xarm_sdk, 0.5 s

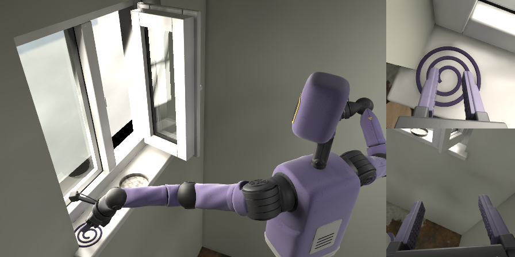R 327 -268 1626, 47 83 -30, 86 -36 36, 68. L 308 615 1431, 35 57 -74, 85 -52 0, 29. Camera -460 556 2233, 78 -32 -54, -38 -92 -1
right.set_servo_cartesian([327.2, -267.8, 1625.8, 129.2, -62.0, 114.5])
right.set_gripper_position(850)
left.set_servo_cartesian([307.8, 614.6, 1430.9, -179.7, -41.9, 58.2])
left.set_gripper_position(362)

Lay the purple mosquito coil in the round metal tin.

right.set_servo_cartesian([327.2, -267.8, 1625.8, 129.2, -62.1, 114.5])
left.set_servo_cartesian([309.1, 613.9, 1395.9, -179.6, -41.8, 57.8])
left.set_gripper_position(0)
